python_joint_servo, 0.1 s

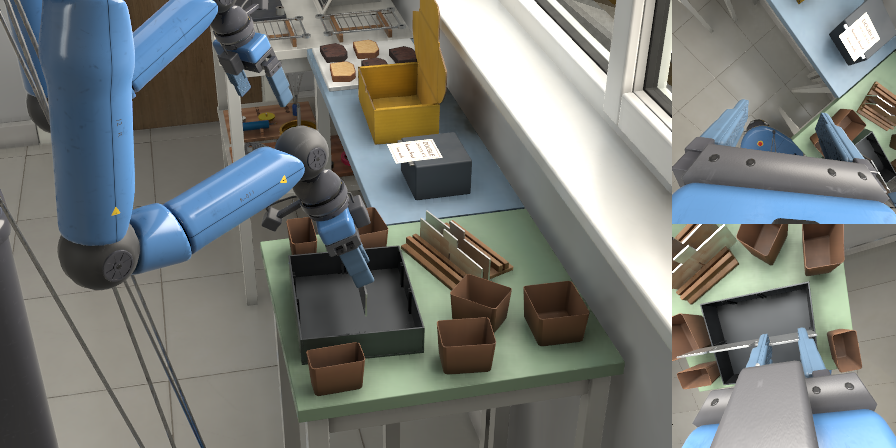R joints -16 -15 114 -10 -80 34, 410 -162 913, 35 -7 -93, -30 -95 -4, 39. L joints 12 -7 125 0 -97 -166, 438 291 1006, 34 7 -94, 42 -90 8, 94. Torso joints 803. Base. Camera -137 -1320 1816, 34 77 -54, 91 -42 -3
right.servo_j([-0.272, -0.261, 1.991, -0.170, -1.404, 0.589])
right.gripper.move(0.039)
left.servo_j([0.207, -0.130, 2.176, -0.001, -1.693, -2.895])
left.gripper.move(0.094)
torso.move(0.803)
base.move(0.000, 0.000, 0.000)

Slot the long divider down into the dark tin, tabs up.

right.servo_j([-0.276, -0.280, 1.960, -0.174, -1.356, 0.610])
right.gripper.move(0.000)
left.servo_j([0.207, -0.128, 2.173, -0.001, -1.692, -2.895])
